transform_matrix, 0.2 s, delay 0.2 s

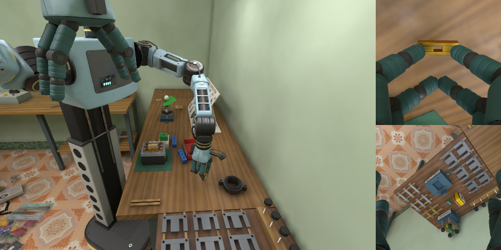R 400 -299 507, 0 0 -100, 18 98 0, 112, tips 19 -66 131, 19 66 131, -19 66 132, -19 -66 131. L 494 18 67, 1 -1 -100, -4 -100 1, 24, tips 19 19 130, 19 -21 131, -19 -7 127, -19 7 127. Base. Camera 659 -496 582, -36 80 -48, 90 43 3
right matrix: -0.983 0.182 0.001 0.400 0.182 0.983 0.001 -0.299 0.000 0.001 -1.000 0.507; gripper: 0.112; thumb: 0.019 -0.066 0.131; index: 0.019 0.066 0.131; middle: -0.019 0.066 0.132; ring: -0.019 -0.066 0.131
left matrix: 0.999 -0.041 0.007 0.494 -0.041 -0.999 -0.006 0.018 0.007 0.006 -1.000 0.067; gripper: 0.024; thumb: 0.019 0.019 0.130; index: 0.019 -0.021 0.131; middle: -0.019 -0.007 0.127; ring: -0.019 0.007 0.127
base: 0.000 0.000 0.000

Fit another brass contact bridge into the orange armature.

right thumb: 0.019 -0.066 0.132; ring: -0.019 -0.065 0.131
left matrix: 0.999 -0.041 0.007 0.494 -0.041 -0.999 -0.007 0.018 0.007 0.006 -1.000 0.086; gripper: 0.009; thumb: 0.019 0.011 0.127; index: 0.019 -0.007 0.126; middle: -0.019 -0.005 0.126; ring: -0.019 0.005 0.126
